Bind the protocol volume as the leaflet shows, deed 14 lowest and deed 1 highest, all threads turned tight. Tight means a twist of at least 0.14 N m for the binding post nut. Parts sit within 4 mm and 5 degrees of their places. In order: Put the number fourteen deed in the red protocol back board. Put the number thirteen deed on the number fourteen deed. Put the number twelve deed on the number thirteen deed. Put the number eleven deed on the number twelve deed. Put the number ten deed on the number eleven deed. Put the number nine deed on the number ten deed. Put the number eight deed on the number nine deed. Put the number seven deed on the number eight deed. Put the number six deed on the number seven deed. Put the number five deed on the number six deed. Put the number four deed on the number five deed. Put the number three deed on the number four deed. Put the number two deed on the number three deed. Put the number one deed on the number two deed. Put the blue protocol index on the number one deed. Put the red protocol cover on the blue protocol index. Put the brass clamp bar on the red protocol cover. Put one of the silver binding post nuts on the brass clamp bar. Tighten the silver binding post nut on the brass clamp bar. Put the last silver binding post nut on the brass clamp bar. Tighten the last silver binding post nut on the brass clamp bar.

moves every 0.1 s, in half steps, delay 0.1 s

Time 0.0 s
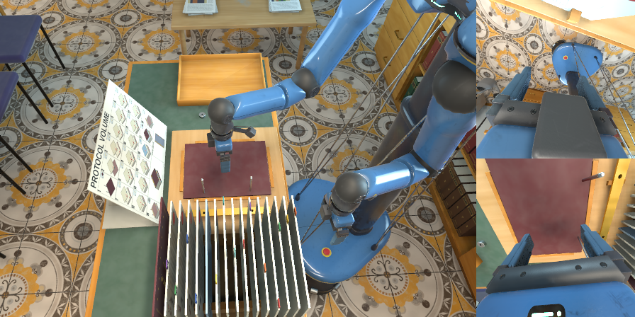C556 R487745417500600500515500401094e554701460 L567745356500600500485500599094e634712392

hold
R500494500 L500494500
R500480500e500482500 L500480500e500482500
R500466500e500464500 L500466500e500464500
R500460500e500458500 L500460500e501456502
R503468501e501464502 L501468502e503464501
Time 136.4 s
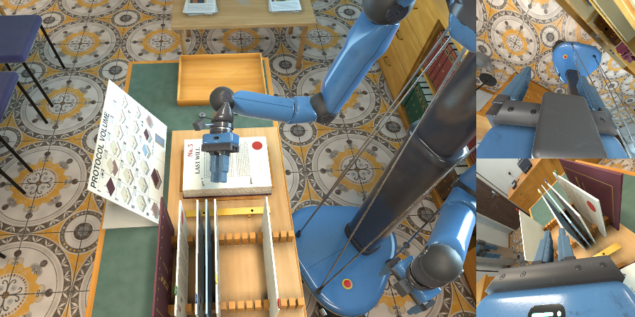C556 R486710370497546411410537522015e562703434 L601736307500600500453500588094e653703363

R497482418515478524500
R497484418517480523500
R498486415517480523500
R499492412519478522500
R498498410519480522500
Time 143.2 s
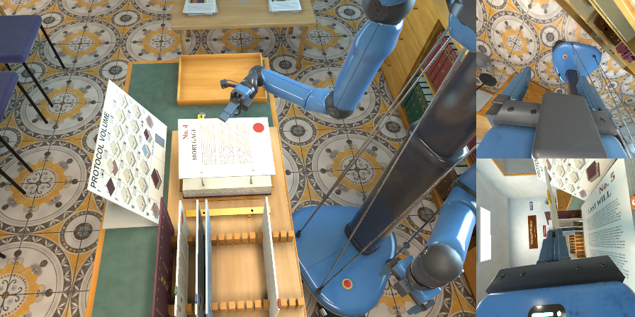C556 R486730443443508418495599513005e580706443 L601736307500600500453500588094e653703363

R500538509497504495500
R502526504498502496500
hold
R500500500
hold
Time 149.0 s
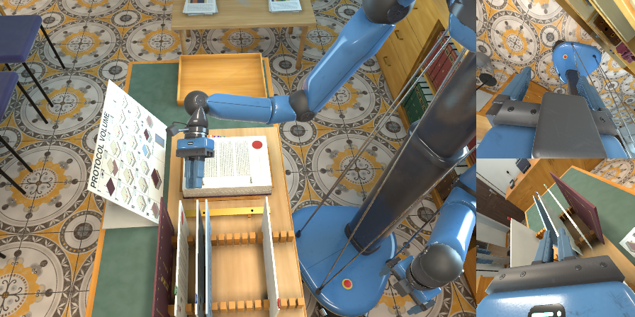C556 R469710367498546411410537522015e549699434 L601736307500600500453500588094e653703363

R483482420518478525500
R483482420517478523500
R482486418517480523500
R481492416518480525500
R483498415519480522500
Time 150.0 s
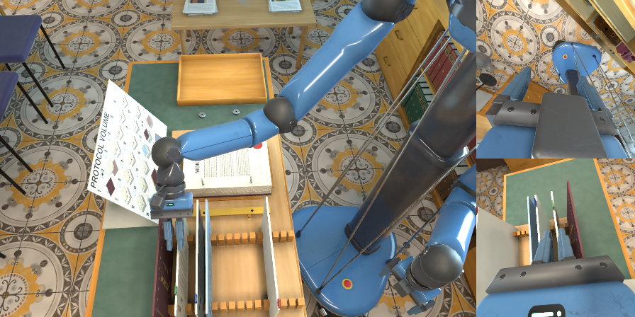C556 R461710326504572430400500495015e528678406 L601736307500600500453500588094e653703363

hold
hold
hold
R501518502507500501500
R501538502516500501500
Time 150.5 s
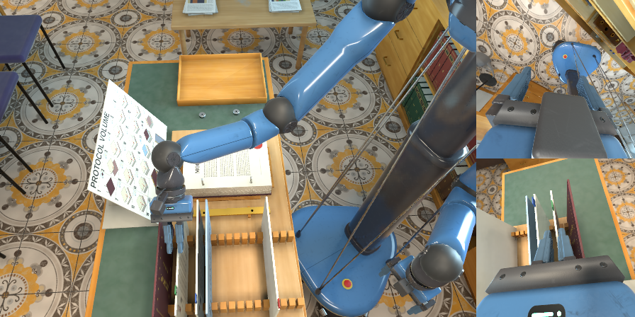C556 R461712326503573432400500495015e527678406 L601736307500600500453500588094e653703363

R501542502515500500500
R501538502509500500500
R501532502505500502500
R501522502
R501512502
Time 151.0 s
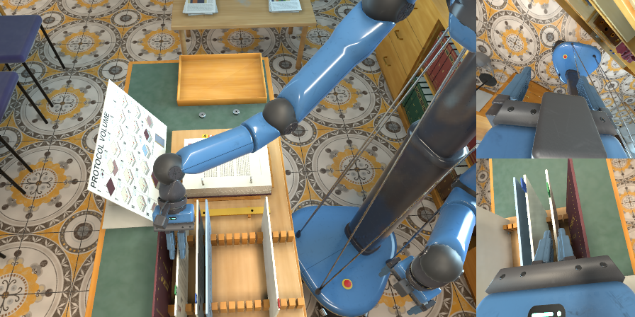C556 R461721326503579439400500495015e527677404 L601736307500600500453500588094e653703363

hold
hold
R500500500500500500485
hold
R500498500
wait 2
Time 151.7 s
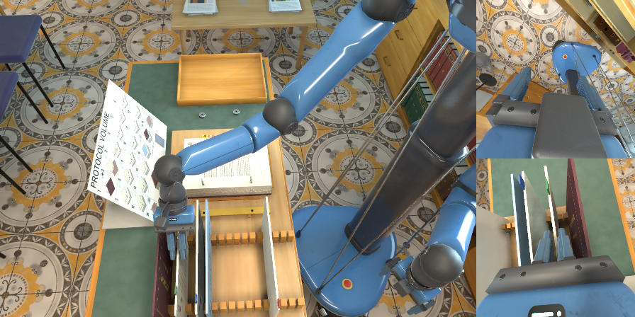C556 R461722326503579439400500495011e527677404 L601736307500600500453500588094e653703363

hold
hold
hold
R500488500
R500474500
R501456502497500499500
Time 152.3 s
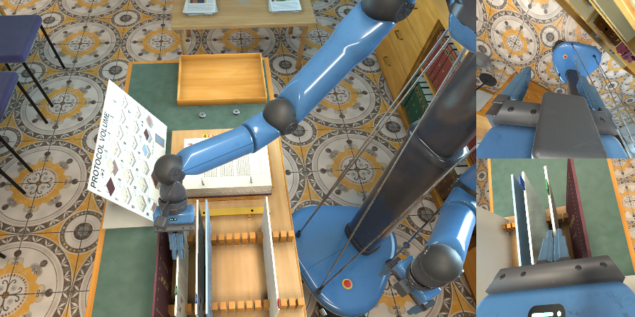C556 R461721326503579439400500495005e527677404 L601736307500600500453500588094e653703363

R502442504
R502424508494500501500
R500410515488500499500
R495408533483504497500
R492408550478508495500
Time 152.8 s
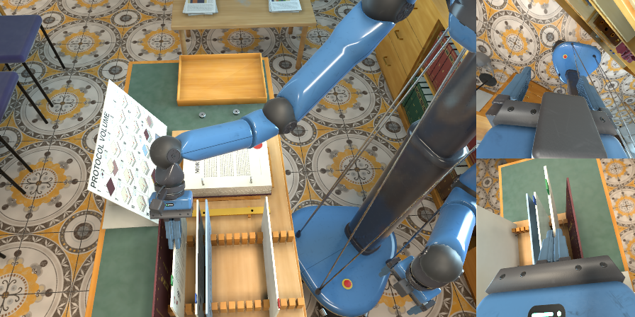C556 R461701329503575434400500496005e526677407 L601736307500600500453500588094e653703363

R488416565474510492500
R485422573475514489500
R483428578474518488500
R480432582474518488500
R480440586474520488500
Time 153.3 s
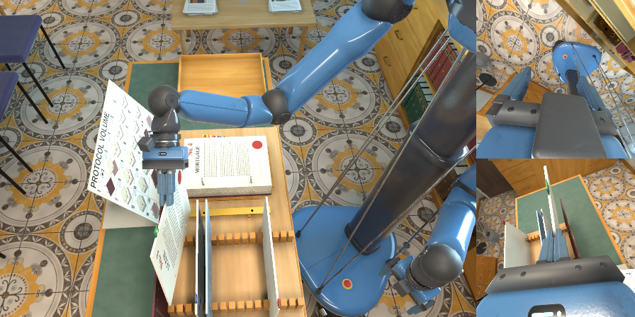C556 R457680348499557418401510508005e525682420 L601736307500600500453500588094e653703363

R477448590476522487500
R478458591475524485500
R482468594475524485500
R485480593476524482500
R491492590478524481500
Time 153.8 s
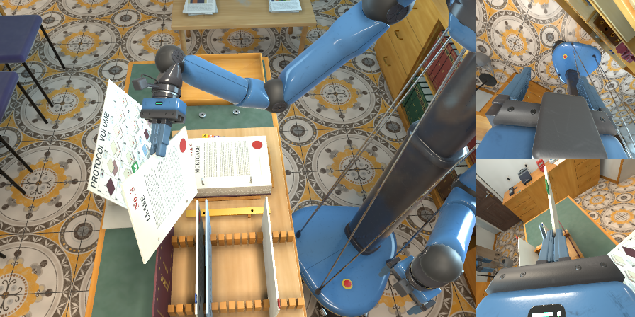C556 R451668373486538409407527526005e528687435 L601736307500600500453500588094e653703363

R498506587480522481500
R505516583479522479500
R513526580478522477500
R517536576480520476500
R524546571480518476500
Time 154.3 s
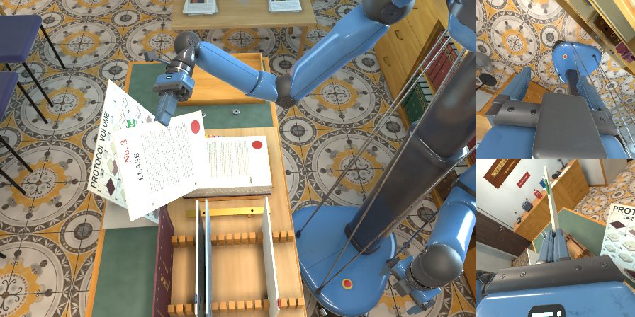C556 R452672397472524407423552537005e541695445 L601736307500600500453500588094e653703363

R531552567480518476500
R536558563479518474500
R539562561479516474500
R543566560479516474500
R545570559480516472500
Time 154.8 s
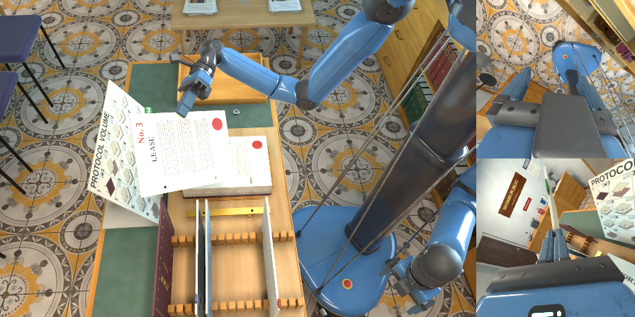C556 R461688415461515409444575536005e560703447 L601736307500600500453500588094e653703363

R546572556480516472500
R546574556481514473500
R547574555480514472500
R547574555480516472500
R547576553480516472500
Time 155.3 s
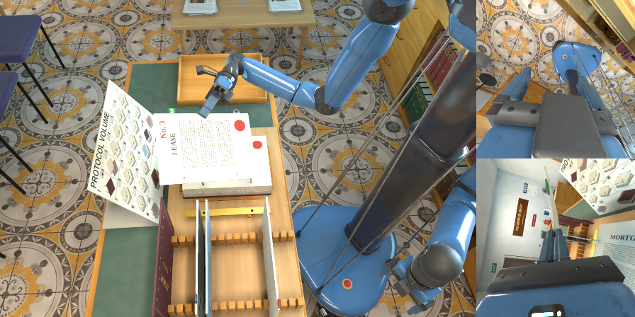C556 R474709431451510413472592527005e575706444 L601736307500600500453500588094e653703363

R546576552481514473500
R541574545483512477500
R532570536486510480500
R522562525491508484500
R514554516493504490500
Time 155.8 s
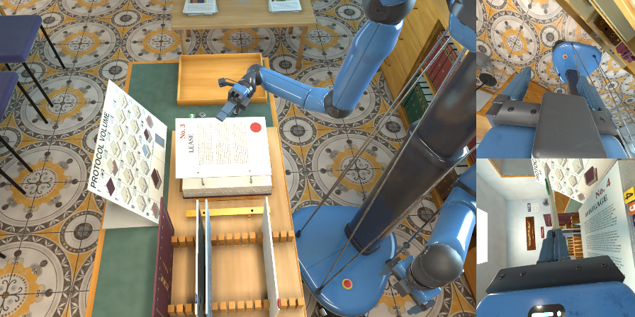C556 R485729443443510418496599515005e580706443 L601736307500600500453500588094e653703363

R508540507
R504524505
R501512502499500498500
hold
hold
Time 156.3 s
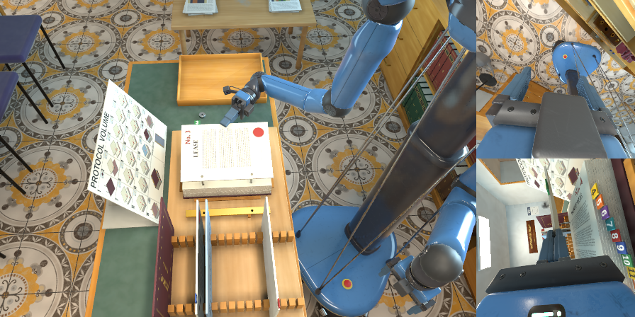C556 R487738445443510419499599513005e579706444 L601736307500600500453500588094e653703363

hold
R500500500
R500504500496500500500
R500508500
R500510500
R502512499
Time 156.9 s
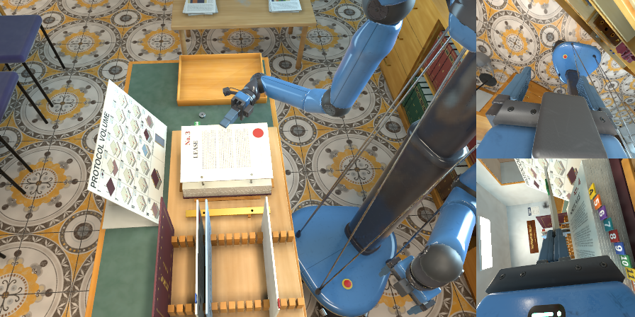C556 R486739445443510419500599512005e578706445 L601736307500600500453500588094e653703363

R502512499
R500506500
hold
hold
R503508501
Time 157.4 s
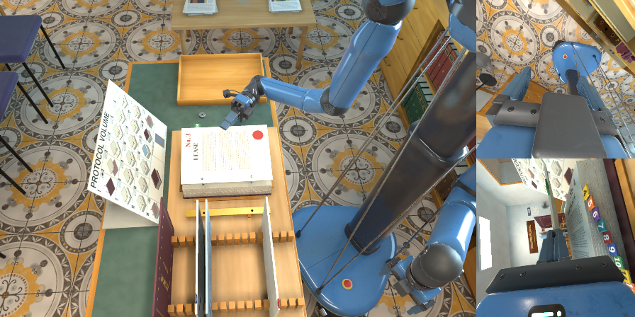C556 R486742445443510419500599512005e577706445 L601736307500600500453500588094e653703363

R503520501
R500528500496500500500
R500530500
R500524500
R500516500498500501510
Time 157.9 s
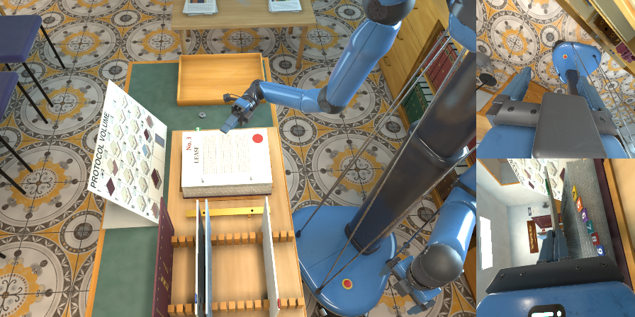C556 R487748445443509419500599511005e574705448 L601736307500600500453500588094e653703363

R500506500
hold
hold
hold
hold
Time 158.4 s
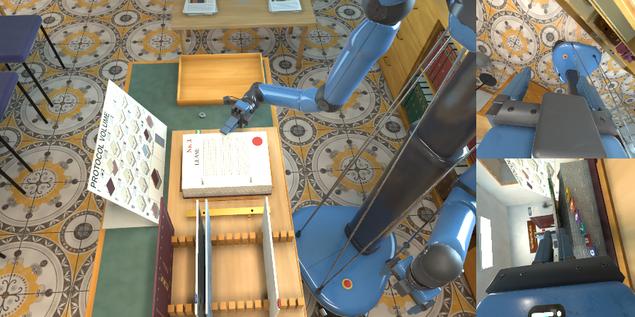C556 R486750445443508419499599510015e573705449 L601736307500600500453500588094e653703363

R501500511
R500500524
R498498534
R498494534
R497478517503496503500
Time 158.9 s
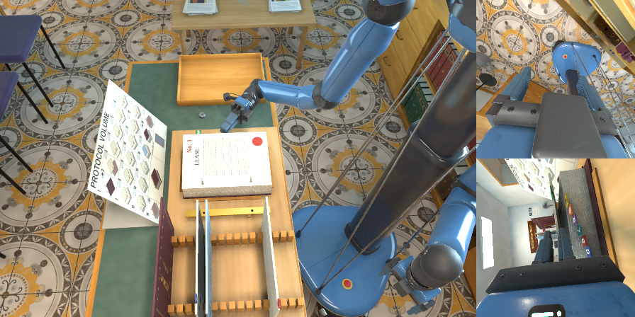C556 R486749452443508418499600510015e570704452 L601736307500600500453500588094e653703363

R493460494508492507500
R489452466513486514500
R487452444517480518500
R486458432518478520500
R486462427518478520500
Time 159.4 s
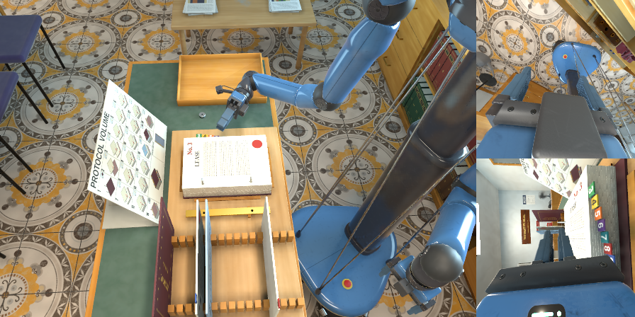C556 R483738441454512412484596522015e572705448 L602736307500600500453500588094e653703363

R486462427518478520500
R486464427519478522500
R488466426519478522500
R488466426518476520500
R490468425517476523500
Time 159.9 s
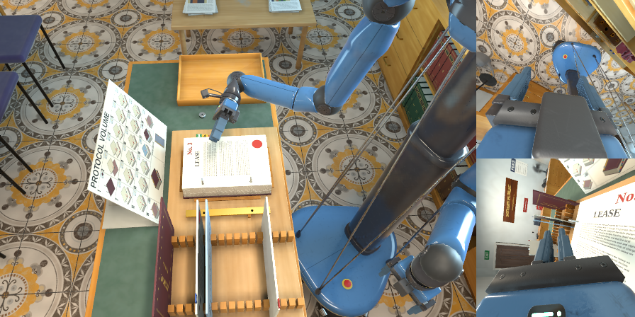C556 R479728421471522407459585533015e570705445 L601736307500600500453500588094e653703363

R489468424517478523500
R489468424517478523500
R489468424517478523500
R492470425517478523500
R492470425517478523500
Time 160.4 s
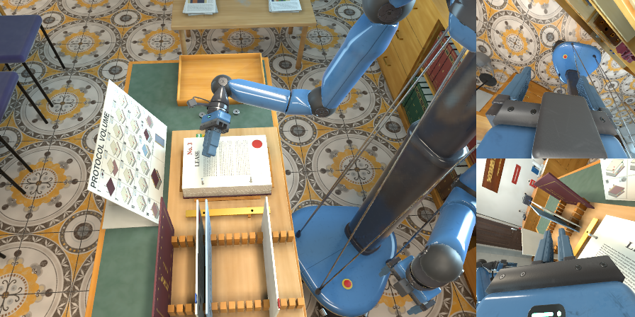C556 R476719399485533407435567534015e564704442 L601736307500600500453500588094e653703363

R493472422517478523500
R493472422515478524500
R493474422515478524500
R494474421515478524500
R495476418515478524500
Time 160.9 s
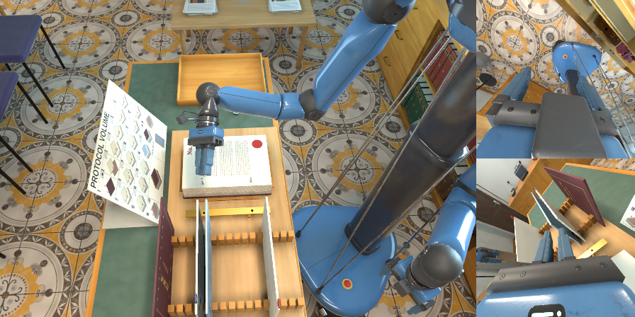C556 R474712377496545411415545527015e555701436 L601736307500600500453500588094e653703363

R495478418515478524500
R497480418515478524500
R498480415515478524500
R497482413516478526500
R497486411516478526500
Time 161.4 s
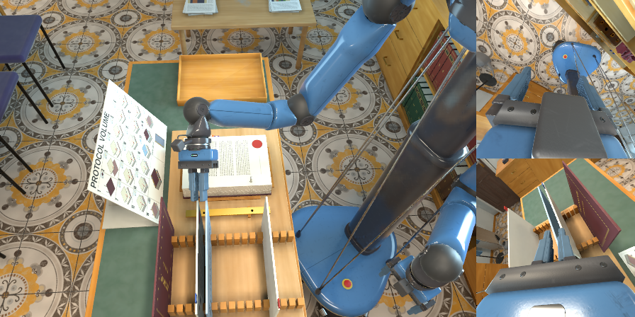C556 R473707353502558419403521512015e544696425 L601736307500600500453500588094e653703363

R498490409515480524500
R498496409515480522500
R500508419516484519500
R501518431513488514500
R500520452510494507500
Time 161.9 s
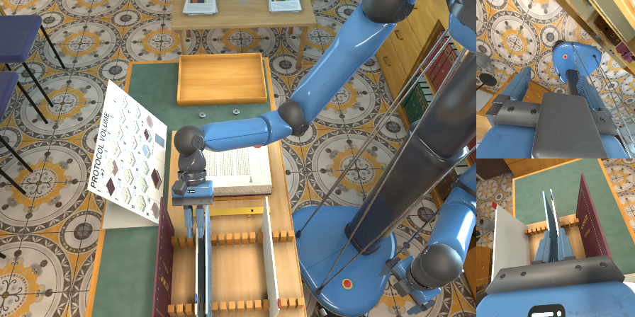C556 R473708330504570428400501496015e537688411 L601736307500600500453500588094e653703363

R501516473506498504500
R501510488
hold
R499500503500500500500
hold
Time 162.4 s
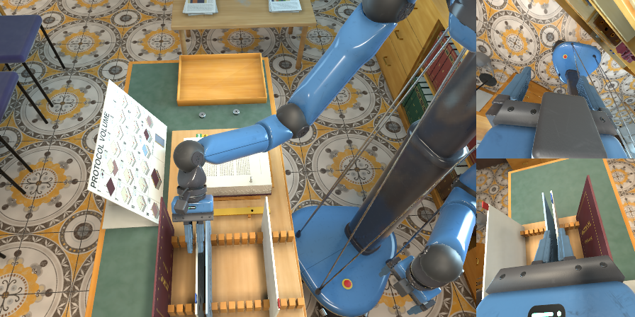C556 R473710326503572430400500495015e537687409 L601736307500600500453500588094e653703363

R500502500502500499500
R501518502509500500500
R499534503513500500500
R501540502513500500500
R501538502512500501500
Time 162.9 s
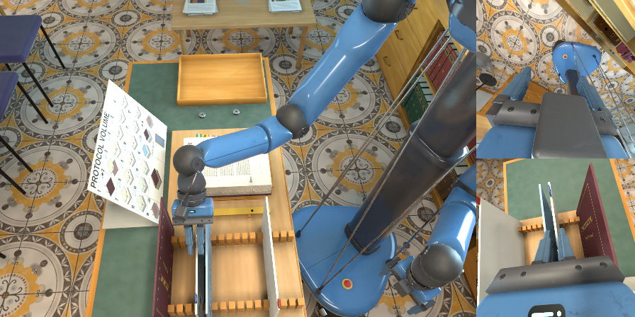C556 R473717326503577437400500495015e536686407 L601736307500600500453500588094e653703363

R501530502
R501522502
R501512502
hold
hold
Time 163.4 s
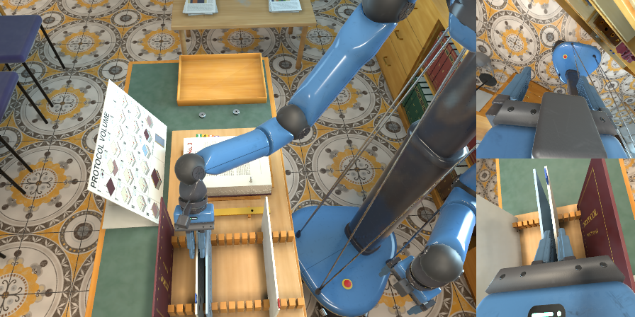C556 R473722327503579439400500495015e537686407 L601736307500600500453500588094e653703363

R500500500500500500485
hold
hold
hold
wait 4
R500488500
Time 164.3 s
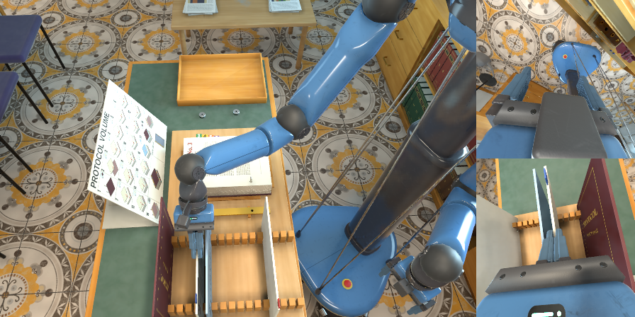C556 R473722327503579439400500495005e537686407 L601736307500600500453500588094e653703363

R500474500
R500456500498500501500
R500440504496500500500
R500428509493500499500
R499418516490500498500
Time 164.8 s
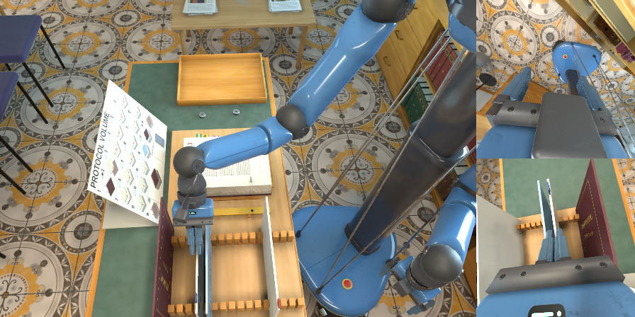C556 R473711327503577437400500495000e536685407 L601736307500600500453500588094e653703363

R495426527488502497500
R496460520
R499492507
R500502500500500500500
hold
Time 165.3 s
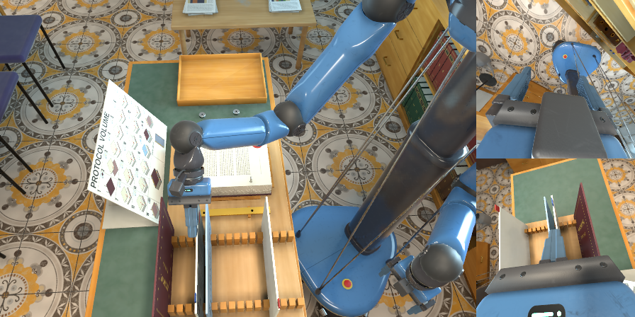C556 R472699331503573432400501496000e534685409 L601736307500600500453500588094e653703363

hold
R502512495500500500513
R503526488
R505538482498498501500
R504542480
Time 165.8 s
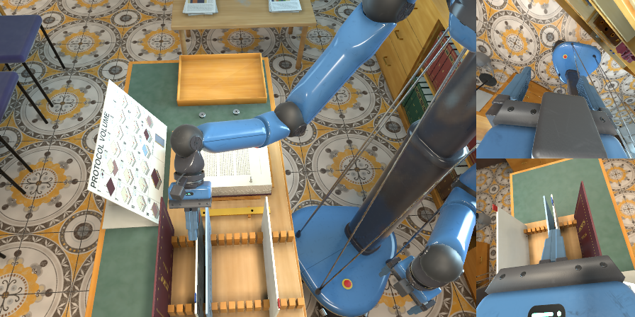C556 R472703329503573432400500496000e536686409 L601736307500600500453500588094e653703363

R503536483498498501500
R503524488
R502512495
hold
hold
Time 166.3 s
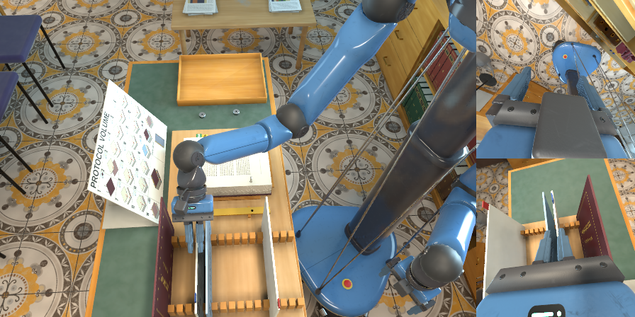C556 R473710326503572431400500495013e537686408 L601736307500600500453500588094e653703363

hold
hold
hold
R498500501
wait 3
R501516502507500501500
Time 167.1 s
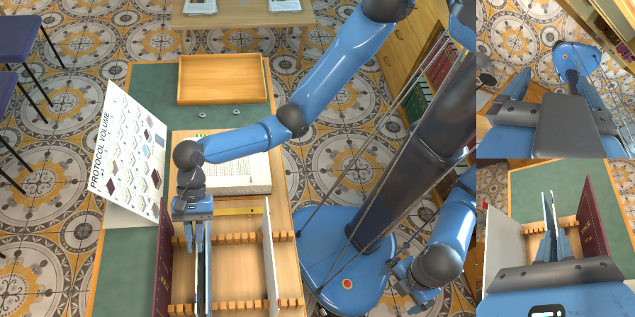C556 R473710326503572431400500495013e536686408 L601736307500600500453500588094e653703363

R500536504513500500500
R501542502513500500500
R500538500511500499500
R501530502
R501522502
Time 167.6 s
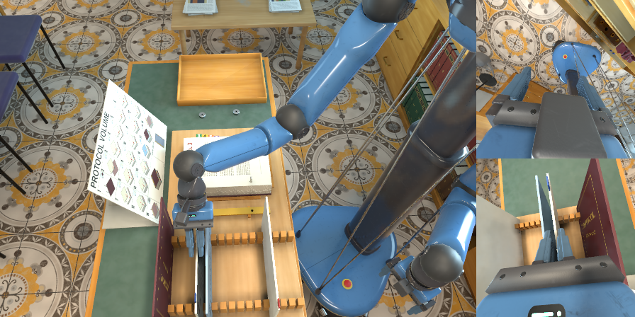C556 R473720327504579438400501495013e536686407 L601736307500600500453500588094e653703363

R501514502
R500504500501500502500
hold
R500498500500500500487
hold
hold
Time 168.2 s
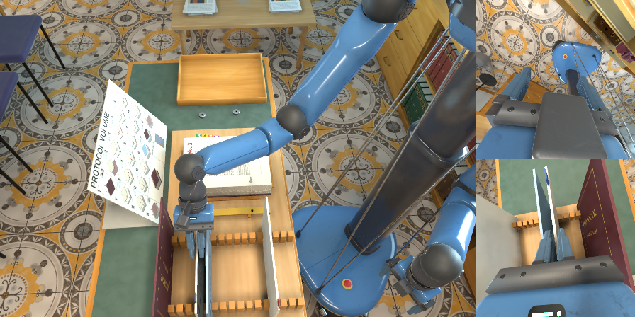C556 R473722327503579439400500495013e537686407 L601736307500600500453500588094e653703363

hold
hold
hold
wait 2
R500488500
R500474500
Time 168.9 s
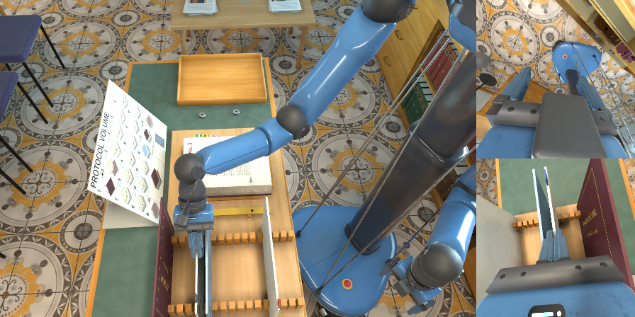C556 R473721327503579439400500495005e537686407 L601736307500600500453500588094e653703363

R501456502498500501500
R502442504
R502426508493500499500
R500416513488500499500
R493414532483504497500
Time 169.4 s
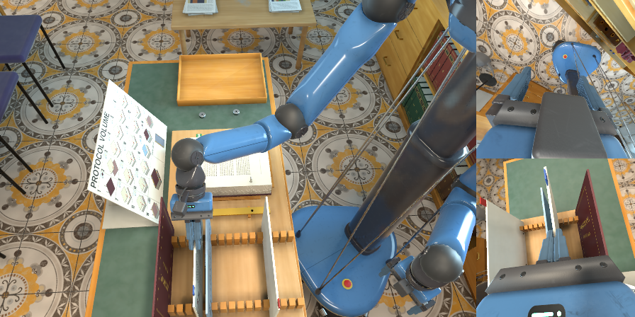C556 R473704328503576435400500496005e535685407 L601736307500600500453500588094e653703363

R483414550478508495500
R473424565475514494500
R465436576472518493500
R465446582473520488500
R466452584474522488500
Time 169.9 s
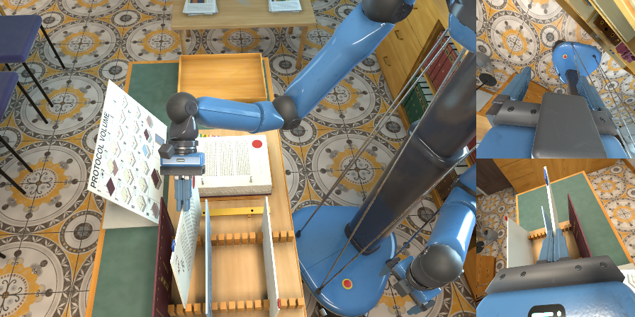C556 R465685347498558419401508509005e533688419 L601736307500600500453500588094e653703363

R467458586474522488500
R470464589476522487500
R477474592477524484500
R481480592476524482500
R485488593476522482500
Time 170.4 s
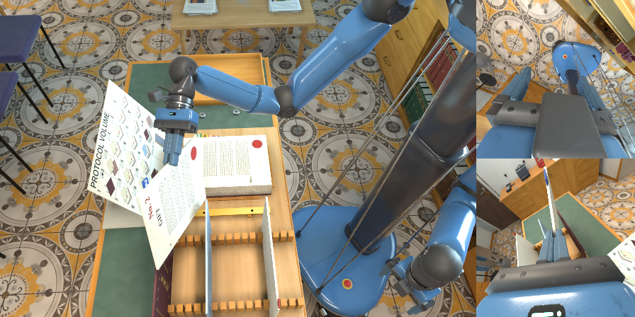C556 R458676372485540409407526527005e536692433 L601736307500600500453500588094e653703363

R492496592478520481500
R497504589480520481500
R503512587481522478500
R508522584480520476500
R515528581480518476500
